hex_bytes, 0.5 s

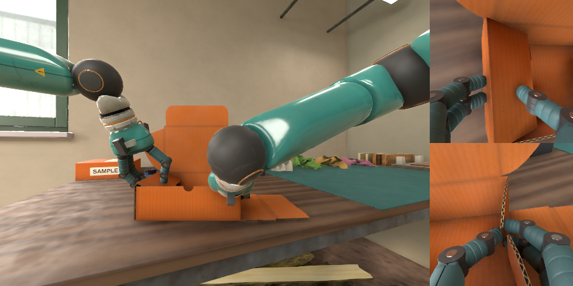R 37 128 382, 5 49 87, 100 3 -7, 0, tips 0 -5 145, 12 10 145, -12 10 146. L -154 92 360, 23 87 43, 97 -20 -12, 35, tips 0 27 144, 12 -25 146, -12 -24 146. Base. Head 0 0. Camera 163, 0 0 100, 100 0 0

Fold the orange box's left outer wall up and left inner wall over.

800800800800800800FFF8008008008008008008008008007887BC8ACA0A890815D768007EF80C800826806800835803800800800800800
